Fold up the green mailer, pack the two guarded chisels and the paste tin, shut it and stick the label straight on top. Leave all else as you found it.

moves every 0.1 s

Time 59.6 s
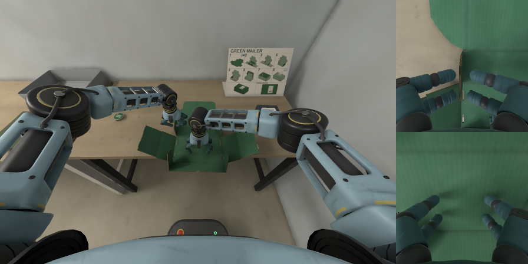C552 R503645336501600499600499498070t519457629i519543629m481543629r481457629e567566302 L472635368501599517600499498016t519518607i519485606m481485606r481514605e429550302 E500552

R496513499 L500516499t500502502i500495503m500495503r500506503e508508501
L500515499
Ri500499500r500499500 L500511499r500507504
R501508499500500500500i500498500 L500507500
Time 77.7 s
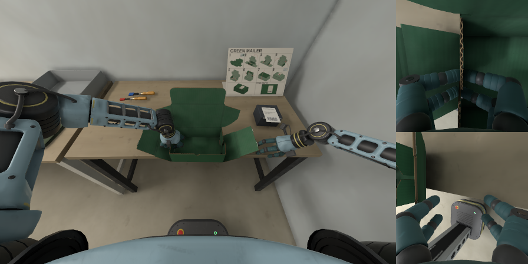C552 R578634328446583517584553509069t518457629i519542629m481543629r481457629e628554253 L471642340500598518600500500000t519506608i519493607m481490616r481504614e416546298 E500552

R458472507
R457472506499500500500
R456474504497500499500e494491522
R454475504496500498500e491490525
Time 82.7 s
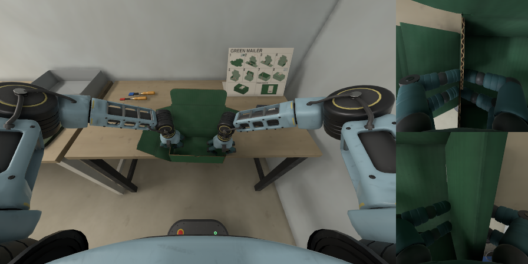C552 R530647334500600503600500499029t518477609i519522610m481522609r481477609e585549300 L472642340500598518600500500000t519506608i519493607m481490617r481503614e416546297 E500552

R500500497500501501500
R499500495500502501500t501500500i500497500m500495500
R499500495500502502500t500503497i500495496m500495496r500507496
Rt500507494i500490492m500490492r500513492
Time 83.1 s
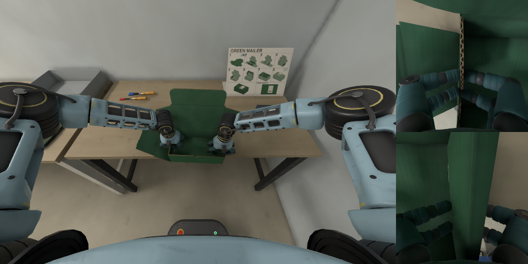C552 R530647333499600503600501497021t519481608i519518609m481517608r481480608e586549300 L472642340500598518600500500000t519506608i519493607m481490617r481503614e416546297 E500552

R501500498500501502500t500511493i500486489m500486489r500516489
R501500499500500503500t500507495m500489492r500512492
R502499499t500508495i500488492m500488493r500511494
R501499499501500503500t500506496i500489493r500509495
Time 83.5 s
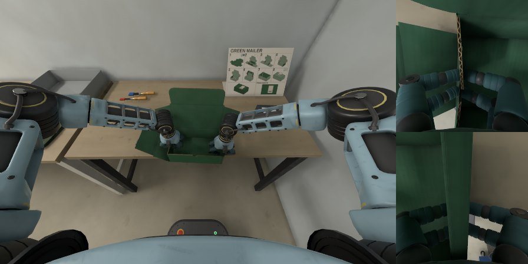C552 R531647332496600502600504497005t519489606i519510605m481510604r481489604e587549299 L471641340500598518600500500000t519506608i519493607m481490617r481503614e416546297 E500552

R501499499i500491495m500491495
R501499499501500503500t500506497i500490494m500490494r500510495
R501499499
R501499499500499503500t500505497r500510494
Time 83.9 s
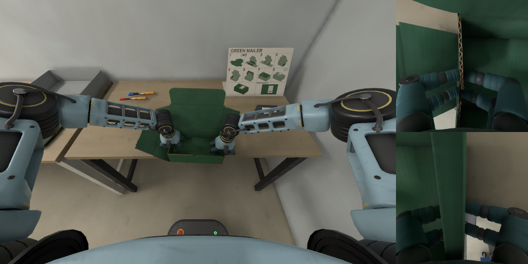C552 R531647332494600503600506496004t519490606i519510606m481509605r481490605e589550298 L472641340500598518600500500000t519506608i519493607m481490617r481503614e416546297 E500552

R502499499
R502500499501499503500i500490492
R502500499
R502500499501500502500
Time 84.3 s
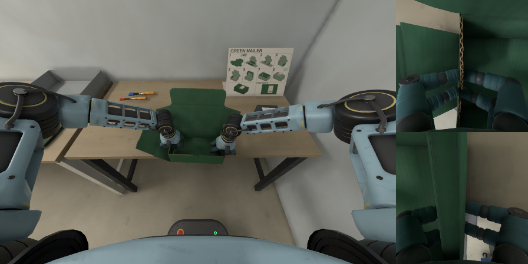C552 R531647332491600503600509497004t519490606i519509606m481509605r481489606e591550298 L472642340500598518600500500000t519506608i519493607m481490617r481503614e416546297 E500552

hold
R501500499500500501500
hold
hold
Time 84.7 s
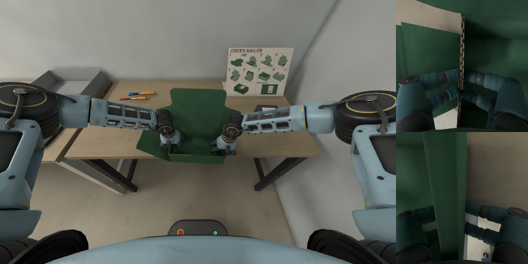C552 R532648332490599503599510497004t519489606i519509606m481509605r481489606e591550297 L472642340500598518600500500000t519506608i519493607m481490617r481503614e416546297 E500552

R500499499
Ri500490493r500511492
hold
hold
R501500499
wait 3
R501499499500500496500t500503498i500493495m500493495r500508493
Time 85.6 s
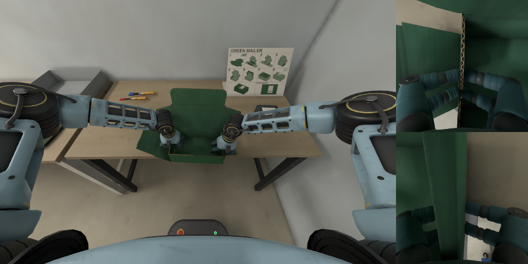C552 R532648332490599503599510497004t519489606i519509606m481509605r481489606e592550297 L472642340500598518600500500000t519506608i519493607m481490617r481503614e416546297 E500552

R501499499500500491500t500502499i500495497m500495497r500506495
R501501499500500488500t500501500i500496498m500496498r500505496
R501503499500500488500t500501500i500497498m500497499r500504497
R500506499500500491500i500497498
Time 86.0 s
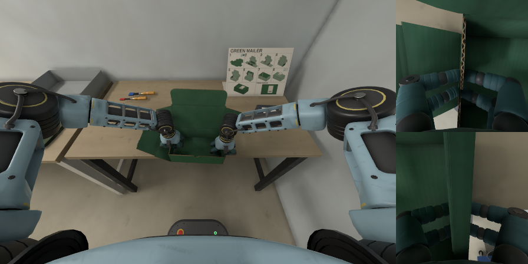C552 R532648332500600503600500497005t519489607i519510606m481509606r481489606e587549299 L472642340500598518600500500000t519506608i519493607m481490617r481503614e416546297 E500552

R500509499t500500501i500498498m500498498
R500512499i500498499m500498498r500503498
R500514499
R500516499t500500499m500498500r500501501e497517501
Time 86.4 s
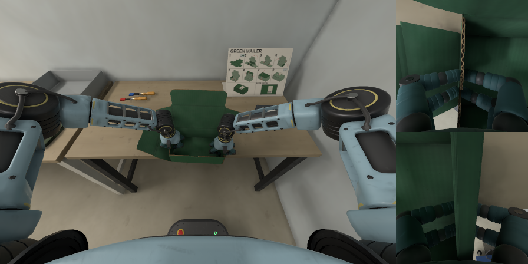C552 R532649334504600503600496496006t519488608i519510606m481510606r481489605e585550301 L472642341500598519600500500000t519506608i519493607m481490617r481503614e416546298 E500552

R500518499i500499500m500499500e499519500
hold
R501518499
hold
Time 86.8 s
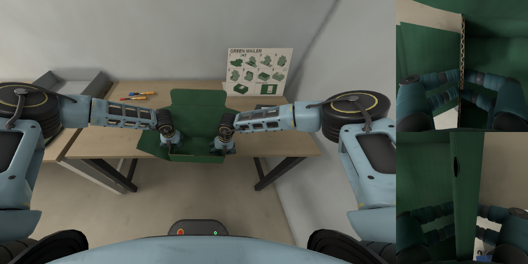C552 R532648334503600502600497497006t519488607i519510606m481510606r481488606e586552302 L472641341500598519600500500000t519506608i519493607m481490617r481503614e416546299 E500552

hold
R501515499i500499500r500501500
R501512499m500499500
R501509499t500499500i500501500m500501500r500499500
R501505499t500497500i500503500m500503500r500497500
